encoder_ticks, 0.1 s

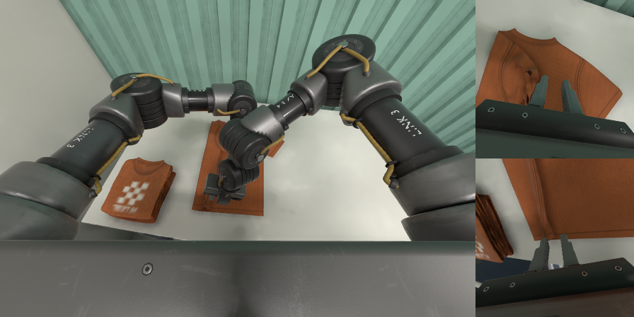R joints 91 -5 -111 123 -55 -23 35, 312 69 73, 3 34 -94, -7 -94 -34, 22. L joints 80 -1 -96 84 -78 -44 -12, 591 -19 75, 57 -2 -82, -8 -100 -3, 25. Torso joints 740. Base. Head 0 58. Camera 119 0 621, 53 0 -85, 0 -100 0
3086,1993,781,3446,1426,1790,2452,22,2956,2032,954,3007,1159,1546,1913,25,740,0,0,2048,2050,2707

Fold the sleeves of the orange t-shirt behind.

3085,1987,783,3441,1424,1792,2454,30,2956,2040,954,3012,1162,1546,1910,42,740,0,0,2048,2050,2707
